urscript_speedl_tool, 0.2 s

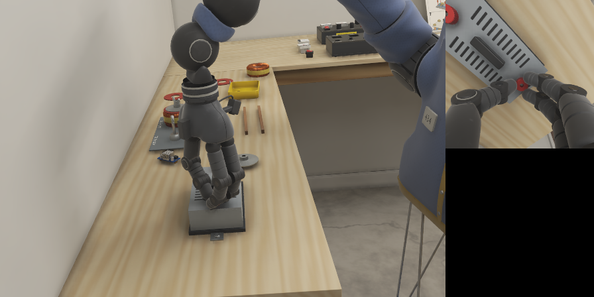R -57 420 768, 1 100 0, 66 0 -75, 8, tips 0 -16 176, 15 15 178, -15 15 178. Camera 494, -4 40 92, 100 9 0

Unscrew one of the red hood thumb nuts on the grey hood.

speedl(in_tool([-0.009, 0.001, -0.002, 0.02, -0.02, -2.00]), a=5)
rq_move(255)
set_thumb([0.000, 0.000, 0.000])
set_index([0.000, 0.000, 0.000])
set_middle([0.000, 0.000, 0.000])
